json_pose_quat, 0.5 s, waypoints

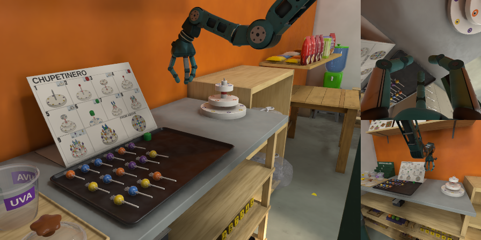R 584 182 1021, -4 -3 -100, -78 -62 5, 39, tips 0 -28 152, 24 14 152, -24 14 152. Base. Camera -361 793 1237, 80 -50 -33, -53 -85 -1
{"arm": {"position": [0.584, 0.182, 1.021], "rotation": [0.022, 0.901, -0.433, -0.013], "gripper": 0.039, "thumb": [0.000, -0.028, 0.152], "index": [0.024, 0.014, 0.152], "middle": [-0.024, 0.014, 0.152]}, "base": [0.000, 0.000, 0.000]}

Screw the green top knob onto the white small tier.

{"arm": {"position": [0.529, 0.375, 1.014], "rotation": [0.002, 0.948, -0.317, -0.002], "middle": [-0.024, 0.013, 0.152]}}
